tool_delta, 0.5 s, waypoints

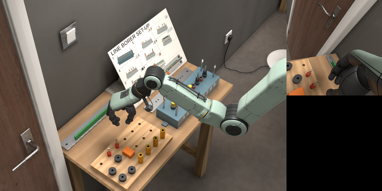R -88 1257 1029, 1 100 1, -100 1 7, 21, tips 19 36 148, 31 76 150, 8 77 149, -14 48 79. Base. Camera 1426, 0 73 68, 100 0 0

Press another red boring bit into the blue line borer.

R526525600499500500501t500500500i499501499m500501500r500500499 B500500500
